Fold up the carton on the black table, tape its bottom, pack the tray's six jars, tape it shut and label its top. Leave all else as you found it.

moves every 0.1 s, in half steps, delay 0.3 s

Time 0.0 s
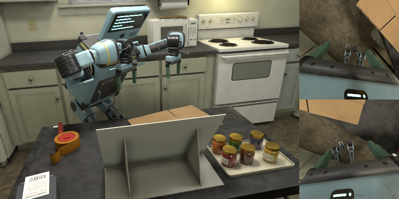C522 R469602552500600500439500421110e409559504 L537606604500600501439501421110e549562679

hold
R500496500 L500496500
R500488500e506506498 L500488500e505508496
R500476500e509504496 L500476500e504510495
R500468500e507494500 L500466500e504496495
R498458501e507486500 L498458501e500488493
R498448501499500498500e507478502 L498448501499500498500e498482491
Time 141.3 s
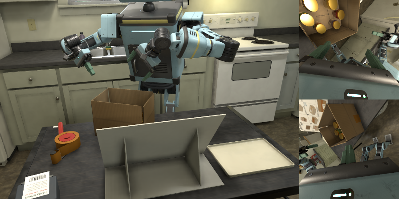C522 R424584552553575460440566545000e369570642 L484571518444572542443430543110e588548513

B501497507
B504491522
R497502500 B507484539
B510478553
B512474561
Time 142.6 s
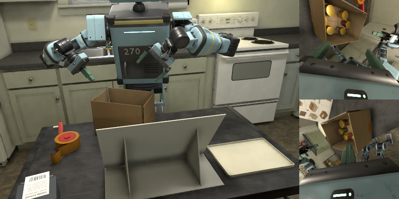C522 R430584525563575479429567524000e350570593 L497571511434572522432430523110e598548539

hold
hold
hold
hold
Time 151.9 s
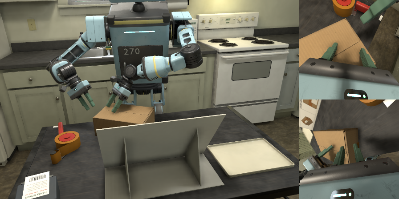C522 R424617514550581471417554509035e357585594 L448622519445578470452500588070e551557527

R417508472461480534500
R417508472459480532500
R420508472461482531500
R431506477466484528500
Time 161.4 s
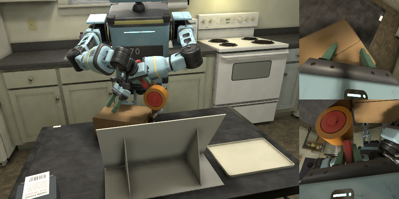C522 R498582507544568558410532530022e416557525 L448622519445578470451500587070e551558527

R493478498e499478496
R487484502500500500500
R481492504499500496500
R478498504
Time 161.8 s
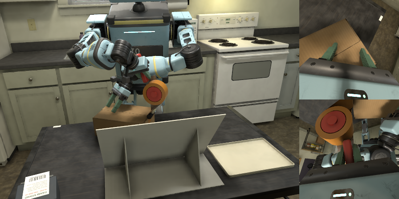C522 R497576507541569559409528530022e417553525 L448622519445578470451500587070e551558527

R478502504499500496500
R479504505499500496500
R481504504
R488502501
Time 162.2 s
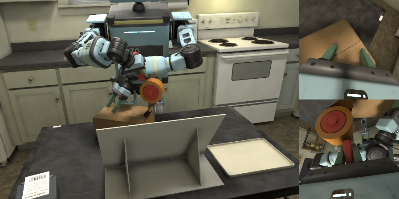C522 R493575508542569559409529530022e413552525 L448622519445578470451500587070e551558527

hold
R499502498
hold
R496502501
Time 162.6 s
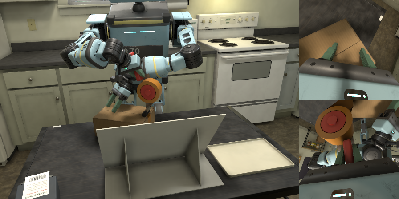C522 R490575509543569558410531530022e409554526 L448622519445578470451500587070e551558527

R481502504499500496500
R464504509498500494500
R457504512498500494500
R460502512499500496500 L502514496500498497460
R475502506 L504502499500498497460
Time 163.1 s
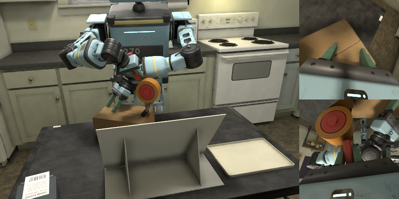C522 R488576510545568558411534530022e406554526 L448622519445578470451500587070e551558527

L510488503500498497460
L526486515499498498460
L542492534500500500462
L548500542
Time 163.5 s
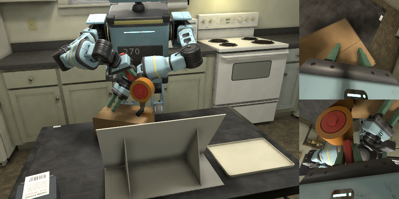C522 R481576512547567557412537530022e398557529 L448622519446579470451500587046e552557526

L547500540
R500502500 L539506533
L528512524
L515518514
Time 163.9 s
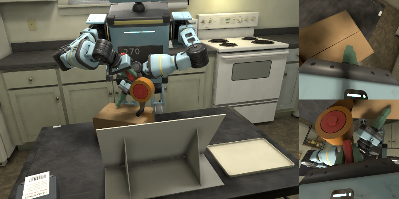C522 R481576512547567557412536530022e398557529 L457620526446578470451500587000e559557527

R496502501 L505522504
R476504508499500496500 L500518500
R452506516498500491500
R440508520497500490500
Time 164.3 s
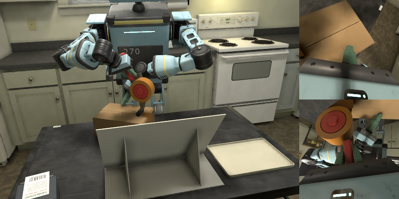C522 R481576512547567557412536530022e398557529 L462622531446578469451500587000e564560528

R440508520497500492500
R441508521497500492500e442506536
R440508520497498492500e443502537
R440508520498498494500
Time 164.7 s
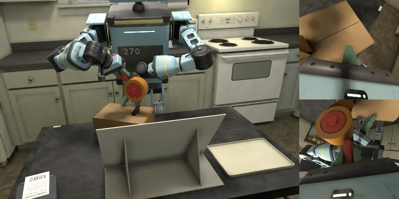C522 R471577515552565556415544529022e389559534 L462622531445578469451500587000e565560529

R440508520498500494500
R440508520498500494500
R440508520498500494500
R441508521498500494500
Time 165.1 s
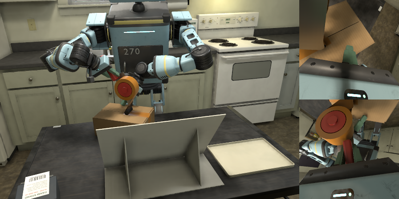C522 R459578519557562554418551527022e376561542 L462622531445578469451500587000e565560529

R440510520498500494500
R440510520498498494500
R440510520498500494500
R441512521498500494500
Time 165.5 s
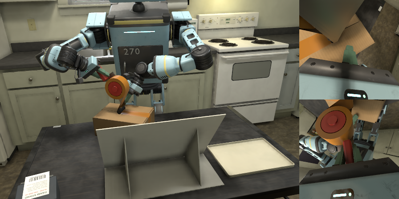C522 R446579524562558552423558526022e365562553 L462622531445578469451500587000e565560529

R441512521496500495500
R440512520498498497500
R440510520499498496500
R440512520499500496500
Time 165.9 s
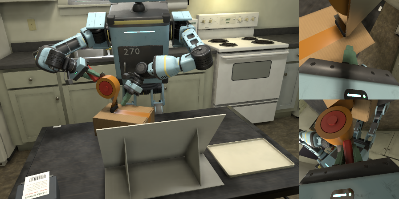C522 R433581528567555551428565525022e357561564 L462622531445578469451500587000e565560529

R440512520498500497500
R441510518498500497500
R444510519498500497500
R453510514498500497500
